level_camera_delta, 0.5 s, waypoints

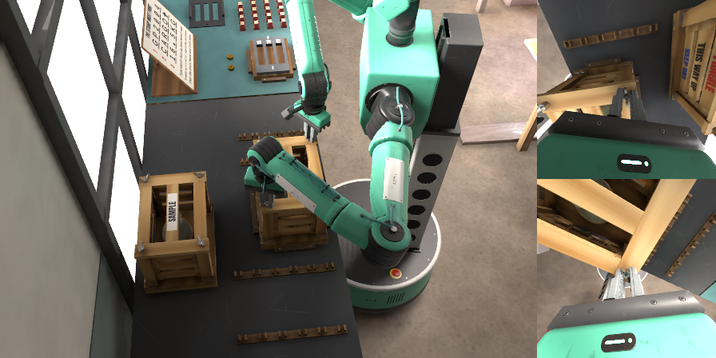R 111 1261 1197, 0 100 0, -67 0 74, 13. L -25 1261 943, 0 100 0, -97 0 24, 13. Base. Camera 1472, -1 77 63, 100 2 0

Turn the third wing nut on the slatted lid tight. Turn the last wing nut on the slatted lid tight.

R501500500500536500493 L500500499500499500531 B500500500
